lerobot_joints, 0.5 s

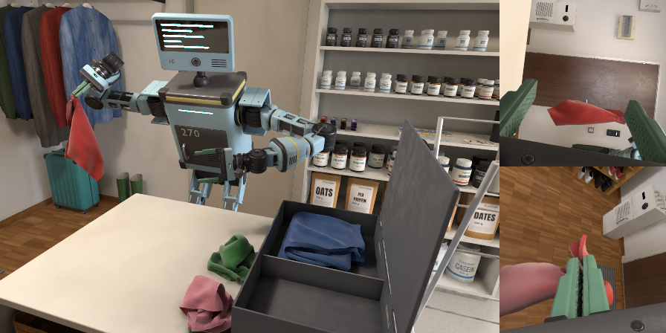R joints 89 85 -13 140 -105 112 7, 358 -444 1252, 71 -38 -60, 20 -70 68, 4. L joints 86 75 -80 122 -3 17 -22, 470 174 1057, 42 -90 -10, -10 -15 98, 90. Torso joints 444. Base. Camera 1453 667 1467, -90 -28 -35, -31 95 4
{"right_j1.pos": 88.7, "right_j2.pos": 85.5, "right_j3.pos": -13.5, "right_j4.pos": 139.8, "right_j5.pos": -105.0, "right_j6.pos": 112.3, "right_j7.pos": 6.6, "right_grip.pos": 3, "left_j1.pos": 85.7, "left_j2.pos": 74.9, "left_j3.pos": -79.7, "left_j4.pos": 122.1, "left_j5.pos": -2.8, "left_j6.pos": 17.3, "left_j7.pos": -22.1, "left_grip.pos": 82, "t1.pos": 444.5, "forward.pos": 0.0, "left.pos": 0.0, "turn_left.pos": 0.0}

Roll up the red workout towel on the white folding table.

{"right_j1.pos": 124.5, "right_j2.pos": 80.5, "right_j3.pos": -52.4, "right_j4.pos": 137.4, "right_j5.pos": -102.8, "right_j6.pos": 115.1, "right_j7.pos": 19.5, "right_grip.pos": 0, "left_j1.pos": 85.5, "left_j2.pos": 75.0, "left_j3.pos": -79.4, "left_j4.pos": 122.1, "left_j5.pos": -3.2, "left_j6.pos": 17.4, "left_j7.pos": -21.7, "left_grip.pos": 82, "t1.pos": 443.9, "forward.pos": 0.0, "left.pos": 0.0, "turn_left.pos": 0.0}
